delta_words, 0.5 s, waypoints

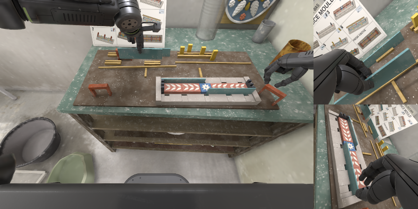R 367 303 288, 0 100 0, -70 0 71, 15, tips 13 25 105, 20 53 105, 5 53 105, -8 34 55, -18 33 50. L -68 312 472, -1 100 1, 3 1 -100, 0, tips 13 -33 104, 20 -44 106, 5 -45 105, -8 -34 48, -18 -34 44. Base. Head 0 56. Camera 1183, 0 83 56, 100 0 0

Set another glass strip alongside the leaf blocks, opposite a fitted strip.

R up 1 open 1t500499500i500500500m500500500r500500499l500500500 L right 104 down 1 near 99 tipaway 0 open 1t502484494i497509496m499508496r500499499l500499499 B500500500
